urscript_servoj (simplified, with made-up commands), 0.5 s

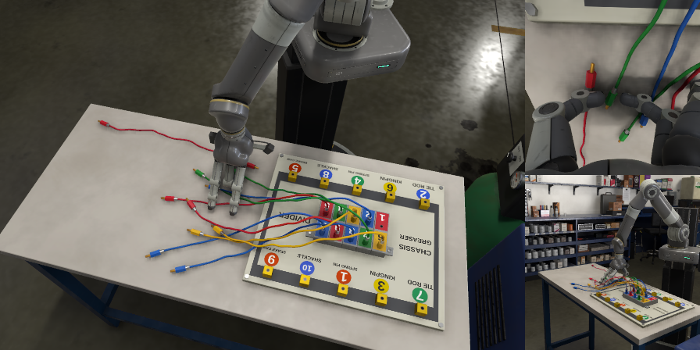R joints 26 41 -34 128 48 31 -84, 279 -339 7, 0 0 -100, 87 -48 0, 23, tips 0 -24 158, 30 124 157, 0 22 161, -30 124 157. Torso joints 811. Base. Camera 910 -408 919, -55 12 -83, 22 97 0
servoj([0.4600, 0.7195, -0.5883, 2.2398, 0.8299, 0.5333, -1.4695])
rq_move(217)
set_thumb([0.000, -0.024, 0.158])
set_index([0.030, 0.124, 0.157])
set_middle([0.000, 0.022, 0.161])
set_ring([-0.030, 0.124, 0.157])
set_torso([0.811])
set_base([0.000, 0.000, 0.0000])

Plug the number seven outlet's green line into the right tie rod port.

servoj([0.4615, 0.7182, -0.5868, 2.2413, 0.8330, 0.5314, -1.4710])
rq_move(246)
set_thumb([0.000, -0.017, 0.158])
set_index([0.030, 0.124, 0.158])
set_middle([0.000, 0.011, 0.161])
set_base([0.000, 0.000, -0.0001])
